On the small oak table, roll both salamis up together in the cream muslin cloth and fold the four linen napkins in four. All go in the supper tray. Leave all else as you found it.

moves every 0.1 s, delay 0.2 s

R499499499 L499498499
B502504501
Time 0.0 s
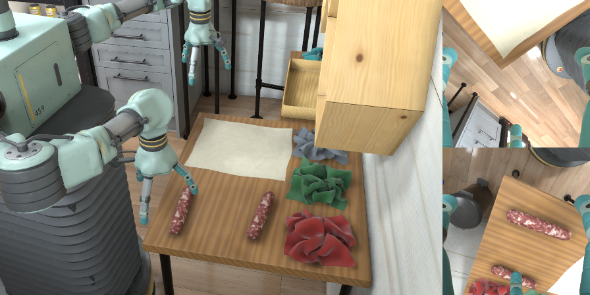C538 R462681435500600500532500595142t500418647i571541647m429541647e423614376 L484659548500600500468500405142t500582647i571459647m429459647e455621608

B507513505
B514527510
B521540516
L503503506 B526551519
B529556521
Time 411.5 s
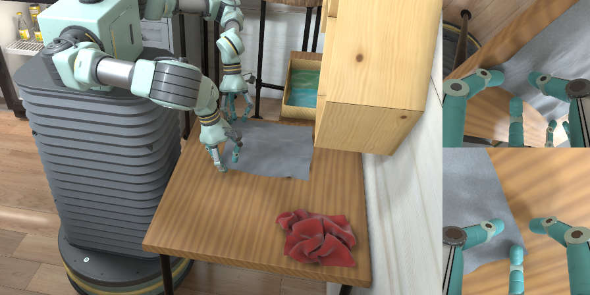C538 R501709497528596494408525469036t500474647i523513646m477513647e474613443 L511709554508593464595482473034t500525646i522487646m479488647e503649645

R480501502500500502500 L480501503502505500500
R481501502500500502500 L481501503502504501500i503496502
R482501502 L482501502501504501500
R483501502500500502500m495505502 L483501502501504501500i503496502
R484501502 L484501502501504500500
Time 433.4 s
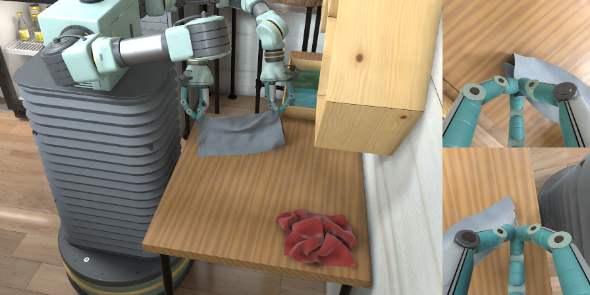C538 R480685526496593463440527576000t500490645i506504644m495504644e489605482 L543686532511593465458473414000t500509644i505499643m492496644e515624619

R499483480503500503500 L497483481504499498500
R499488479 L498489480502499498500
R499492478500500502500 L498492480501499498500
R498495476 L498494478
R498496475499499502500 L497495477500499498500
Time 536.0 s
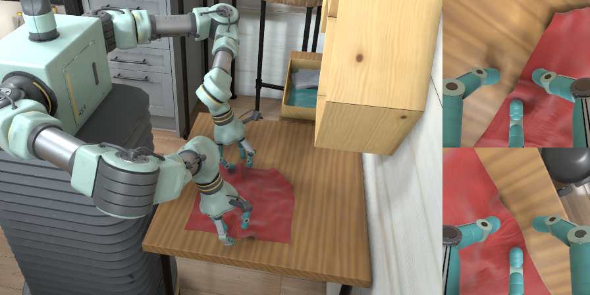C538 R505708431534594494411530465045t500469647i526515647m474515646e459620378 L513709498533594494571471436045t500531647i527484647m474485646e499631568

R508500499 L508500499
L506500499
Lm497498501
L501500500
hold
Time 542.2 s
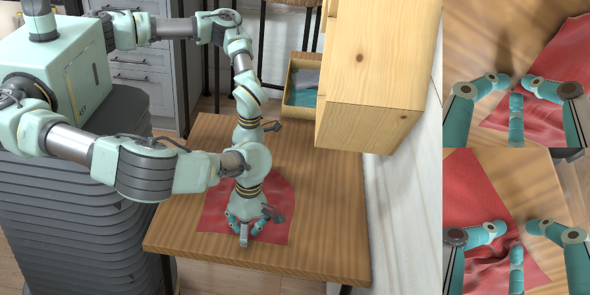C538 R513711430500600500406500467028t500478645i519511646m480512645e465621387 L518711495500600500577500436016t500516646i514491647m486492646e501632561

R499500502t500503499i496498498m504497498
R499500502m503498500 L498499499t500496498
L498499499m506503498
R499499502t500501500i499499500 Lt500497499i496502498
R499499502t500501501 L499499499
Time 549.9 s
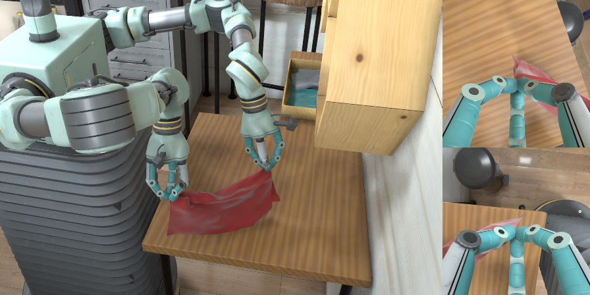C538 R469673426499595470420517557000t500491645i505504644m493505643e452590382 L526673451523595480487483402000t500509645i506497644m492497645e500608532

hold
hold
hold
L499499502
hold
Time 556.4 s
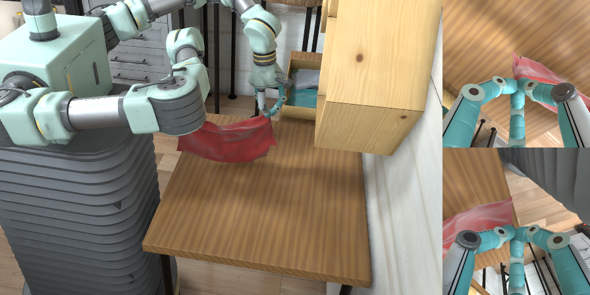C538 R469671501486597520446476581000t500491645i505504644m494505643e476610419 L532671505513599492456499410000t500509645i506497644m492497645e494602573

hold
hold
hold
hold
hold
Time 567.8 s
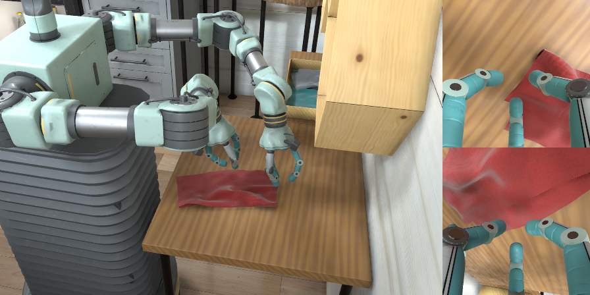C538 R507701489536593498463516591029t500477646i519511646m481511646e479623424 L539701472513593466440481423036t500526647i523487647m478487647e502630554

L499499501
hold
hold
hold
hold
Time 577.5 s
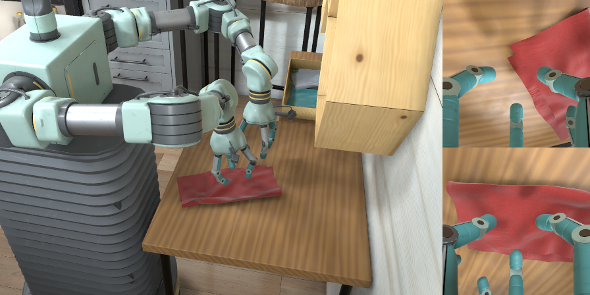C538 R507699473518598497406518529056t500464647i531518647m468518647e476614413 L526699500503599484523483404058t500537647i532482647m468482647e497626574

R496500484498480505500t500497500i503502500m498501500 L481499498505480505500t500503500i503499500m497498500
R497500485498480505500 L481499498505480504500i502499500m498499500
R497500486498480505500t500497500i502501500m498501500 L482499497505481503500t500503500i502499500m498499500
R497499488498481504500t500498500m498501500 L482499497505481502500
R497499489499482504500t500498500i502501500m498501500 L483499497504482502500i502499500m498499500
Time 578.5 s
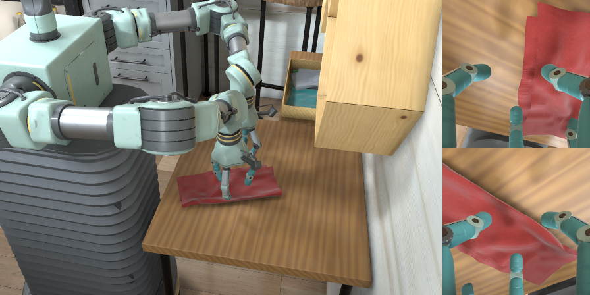C538 R505700462506600499403505475068t500458647i536521647m464521646e473612406 L512699499499600496570498429069t500542647i537479647m463479647e499626569

R498502495500486502500m498501500 L485502492502486500500i501499500m499499500
R499502495500486502500t500499500 L485503491502487500500
R499502495500488501500t500499500i501501500 L485503491502488500500t500501500i501499500m499499500
R499503496500488501500 L486503491501488500500
R499503497500489501500t500499500i501501500 L487503492501489500500
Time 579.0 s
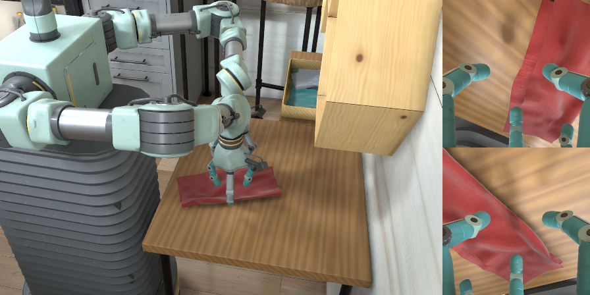C538 R505701460502600500410502457071t500456647i538522647m462522646e473612404 L507700497500600498582499443072t500544647i538478647m462478647e500628566

R499503497500489501500t500499500 L488503492501489500500i501500500m499500500
R499502498500490501500i501500500m499501500 L489502492501490500500t500501500
R499502498500491501500t500499500 L489502492500491500500
R499501499500493501500i501500500 L490501493500493500500
R499501499500495501500 L493501496500495500500
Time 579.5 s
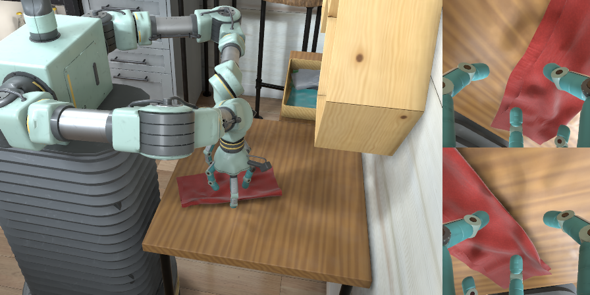C538 R505702459501600500419500442074t500455647i539522647m461522646e473613404 L501702493500600500591500459073t500545647i539478647m461478647e500630563

hold
hold
hold
R499502500 L499502499500499500500
R499506500 L498506498500498500500
R499510499 L498510498500497500500
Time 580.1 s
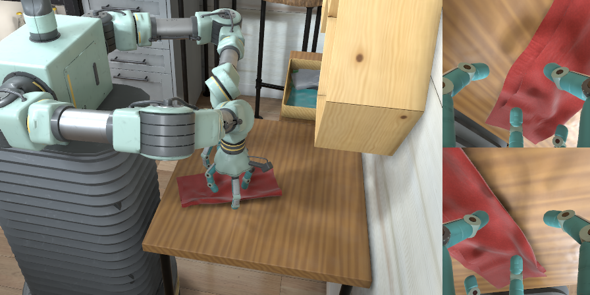C538 R505703459499600500422499438075t500455647i539522647m461523646e473613404 L499703492500600500593500464074t500545647i539478647m461478647e501632561

R499511499 L499511497500497500500
R499511498 L499511498500497500500
R499510499 L499511497500497500500
R499508499 L498508498
R499506499 L499506499
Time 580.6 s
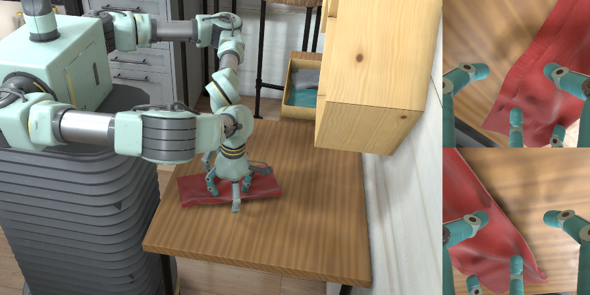C538 R505707459499600500422499438075t500455647i539522647m461523646e473616404 L499706491500600500594500467074t500545647i539478647m461478647e501634560

R499504499 L499504500
R499504500 L499504500
R499503500 L499503500
R499503500t500501500i499500500 L499503500t500499500i499500500m501500500
Rt500504499i495497499m505497499 Lt500495499i494503499m506503499
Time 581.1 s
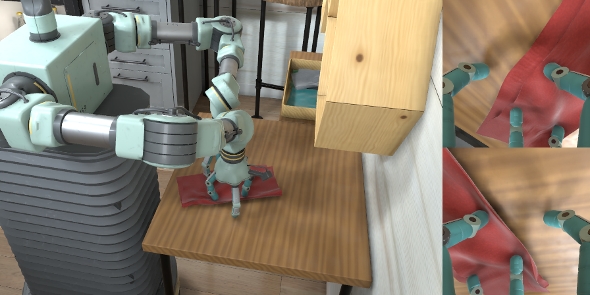C538 R505710458500600500422499438075t500455647i539522647m461523646e473618405 L499710491500600500595500469074t500545647i539478647m461478647e501637560

R498502500t500508499i490495499m509494499 L500501499t500491498i490506498m510506498
Rt500510499i489493498m512493499 L500500499t500490498i488507498m512507498
R498501500501500500500t500509499i490494498m511493498 L500500498t500491499i490506498m511506498
Rt500509499i491495498m510494498 Lt500492499i492505498m509505498
R498501500t500508499i493496499m508495499 L499499498t500493499i494504499m507504499
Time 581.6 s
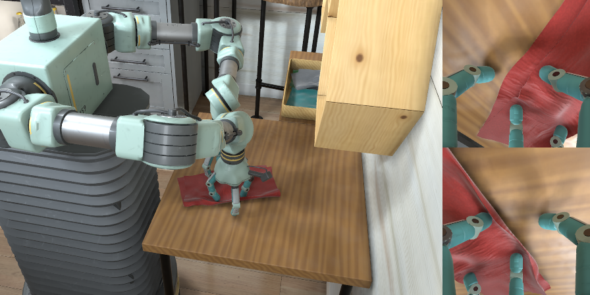C538 R505711459500600500422500438060t500461646i532518646m467519645e474619405 L499711491500600500595500469057t500538645i531482645m469482645e501638559

L499499499499500499500t500495500i497502500m503502500
Rt500505500i497498500 L499499499i499500501m501500501
Ri499500501 L499499499t500499501m499499501
R498500500i500500501m500500501 L499499498t500500501i501499501m499499501
Lt500501501i502499501m498499501
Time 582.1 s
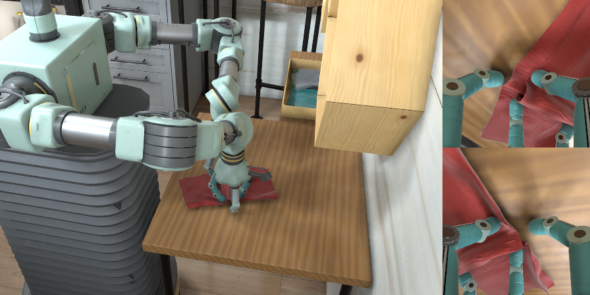C538 R505711459500600501422501438038t500470645i522513644m478513644e473619404 L499711490500600499595499469038t500529645i523487644m478487644e501638559

R498501500t500501501i501500501m499501501 Lt500502501i503498502m497498502
Rt500500501i501501501m498501501 Lt500503501i504498502m496498502
Ri502501501 L500499499t500503501m496498502
Lt500503501i503498501m495498501
Lm495498501
L499500500i503498500m495498501
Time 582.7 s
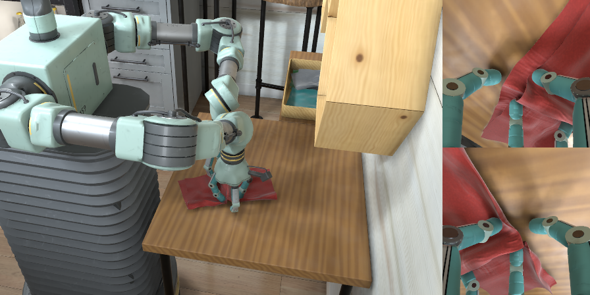C538 R505711459500600501422501438038t500472646i523513645m478513645e473619404 L499711490501600499595499469042t500530646i525485646m476486646e501638559

Rm498501501
Li503499500
Rt500499501 Li501500500
Lt500499500i498501500m500500501
L499500499t500497499i497502499m502501499
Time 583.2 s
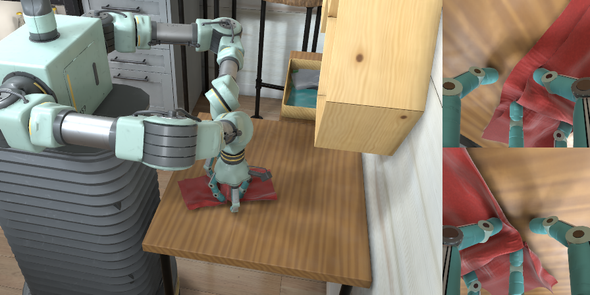C538 R505711459500600501422501438038t500472646i523513646m477513645e473619404 L500711490501600499595499469049t500532647i529483646m472484646e501638559

R498501500501500501500t500500501m499500501 L499501499t500493498i492504498m507504498
R497501501t500501500i498499500m502499500 L499501498t500491497i490506496m511506496
Rt500505499i493496498m506496498 Li491505497
R497502502t500507498i490494497m509494497 L499499498t500494499i493504498m507504498
Rt500507498i491495497m508495497 Lm504502500
R498501502t500506499i494496498m506496498 L500499498t500496500i497502500m503502500
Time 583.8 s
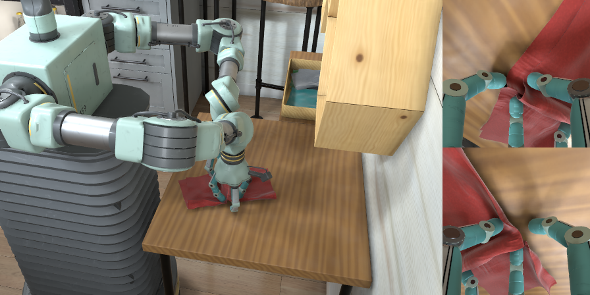C538 R505711459500600502422501438032t500475646i520512645m480512645e473619404 L500711489500600499595499469027t500523644i518489643m482490643e501638558

R498500501501500500500t500504499i496498499m505498499 L500499498499500500500t500496500i497502500m503502500
R498500501t500504499i497498499 Lt500496500i497502500m504502500
R498500501502500500500i497498500m503498500 Li497502499m504502499
Rt500503500m503498500 L499499499499500500500t500497499i497502499
R498499501i497499499 L499499498t500496499i496502499m503502499
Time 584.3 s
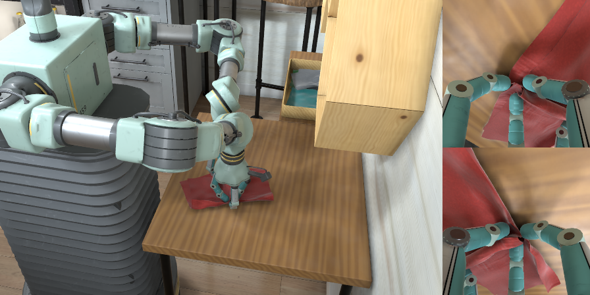C538 R505711460500600503422502438014t500483643i512507642m488507643e473620404 L500711488500600498595499469016t500517644i514492643m487492643e501638558

R498499501501500501500t500502500i497499499m503499499 L499499498498500499500
R498499502502500501500t500503500i497498499m503499499 Lm502501500
L499499499498500499500t500498500i498501500m502501500
R499499502502500500500m502499499 L500499499498500500500i498501500m502501500
R499500501502500500500t500502500i497499500m503499500 L500499498498500500500t500498500m502501500
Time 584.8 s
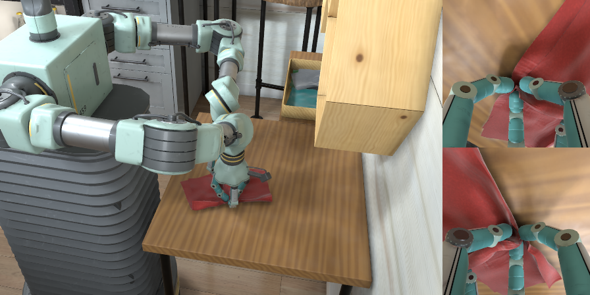C538 R504711461499600505422502438008t500486643i509505642m491505642e473620403 L500711488501600496595498469008t500513643i510494642m490494642e501639559

R499500501t500502500 L500499498498500500500t500498500i498502500m502501500
R498500501502500500500t500502500i497498499m503498499 L499499498498500499500t500498500i498502500
R498500501502500500500t500503500i496498499m504498499 L499499499498500499500t500497499i497502499m503502499
R498500501502500501500 L499499499498500499500
R498500501502500501500t500503499m504498498 L500499499497500499500t500497499m503502499
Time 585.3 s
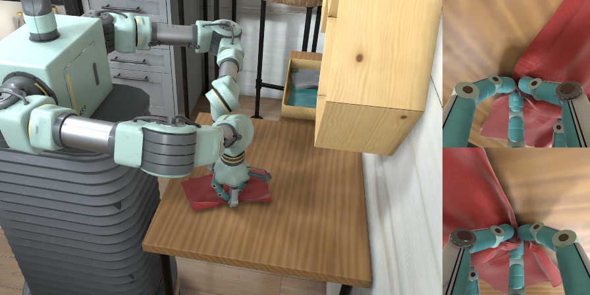C538 R504711461499600508422504438006t500488644i509505643m491505643e473621402 L500711487501600493595497469005t500512644i509495643m492495643e500640560

Rt500503499i495497498m505497498 Li496502499
L499499499
Lt500497499
Rt500504499 Li496502498m504502498
Ri494497497
Lt500497499
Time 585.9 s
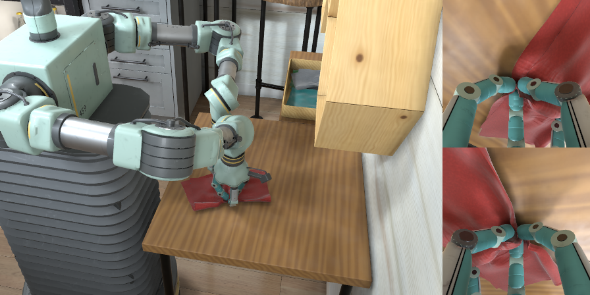C538 R504711462498599510422505438005t500489644i509504644m492505644e473622401 L500711487502600490595495469004t500511644i509495644m492495643e500640561

Rm506497497
Rt500504498
Lm504503498
Lt500496499
R499500500t500507497i490495495m509495495 L499498500500501500500t500494498i492504496m507505496
R498498500t500509496i488494494m511493494 L499496500500504500500t500492496i490506494m510506494
R498496500i488494493m511493493 L499494500500505500500t500492496i489506494
R498493500i488494493m512493493 L499492500500505500500t500492496
R499491500t500509495e500491503 L500490501
R499488500500500499500e499489501 L499487501
R499486499e499489501 L499486501500500499500m511507494
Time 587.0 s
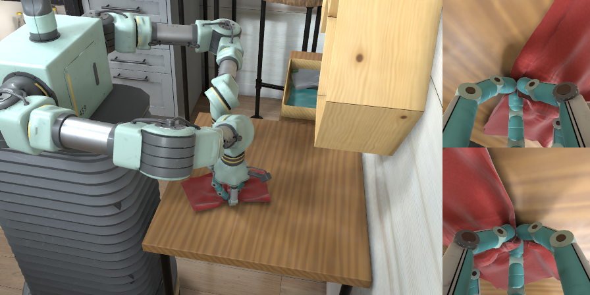C538 R504710462498599510422505438003t500490645i508504644m492504644e472621401 L500710487502600490594495465002t500510644i508496643m492495643e500639561

R498483499500501498500e498490498 L499483501501501498500
R499481498500501498500e497490496 L500482500t500491496
R498481499500501497500 L499480500501501498500
R499480499500501497500 L499480500500501498500
R499479499500502497500 L499479500500502497500i489506493
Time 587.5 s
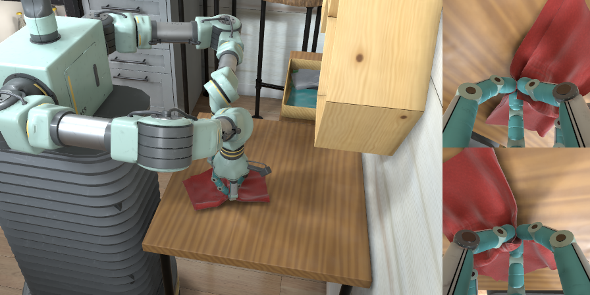C538 R504705462500600510421506438003t500490645i508504644m492504644e472616401 L500705487503600491593494463002t500510644i508496644m493495644e500636562

R498481499501502497500 L500481501500502497500t500491495m512507493
R498486499
hold
hold
hold
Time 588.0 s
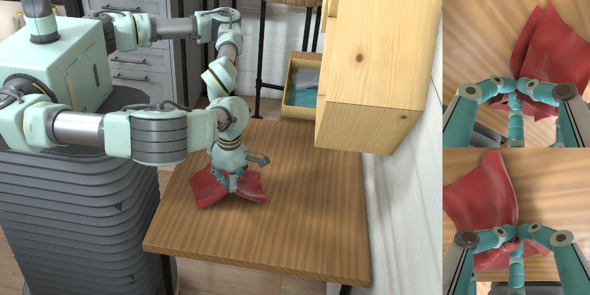C538 R504698461504599510421510440003t500490645i508503644m492504644e470611398 L500697487506599491592491461002t500509645i508496644m493495644e501630562

R499492499500501498500 L500491499501501498500
R499485498500503497500 L501484499501502496500
R499478498500504495500 L502477499501503494500e501479496
R499475497500504494500 L502476499501503494500
R500475497501504493500 L503475499501504493500
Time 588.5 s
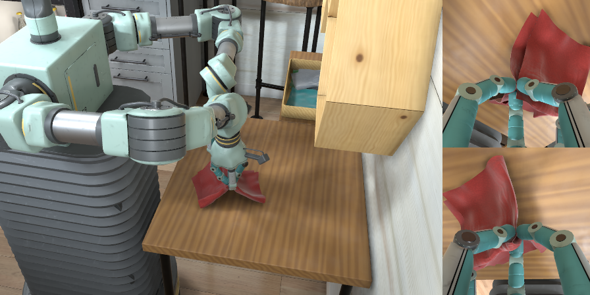C538 R504696461506599511420511441003t500490645i508503644m492504644e469610398 L501695487508599491591490460002t500509645i508496644m493495644e501629562

R500477497501505493500 L504477498501504493500
R500478497501505493500 L505478498500505493500
R500479497500505493500 L505479497500504493500
R500481497500505493500 L505481498500505493500
R500483497500505493500 L505483498500505493500
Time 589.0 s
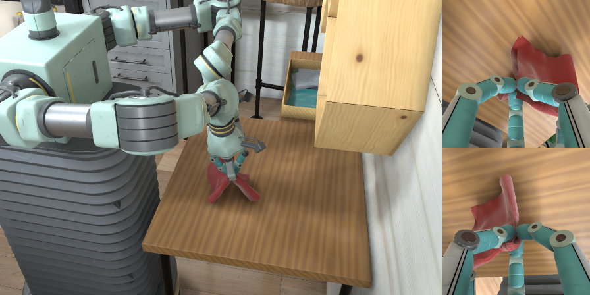C538 R505685460516598511417520447003t500490645i508503644m492504644e466603395 L503685486517598491587481455002t500509645i508496644m493495644e501620561

R500486497500506493500 L505485498500505493500
R501487497500506493500 L505487498500504493500
R501489497500506493500 L506489498500504493500
R502489497500506493500 L507489497500505493500
R502490497500506493500 L507490497500506493500
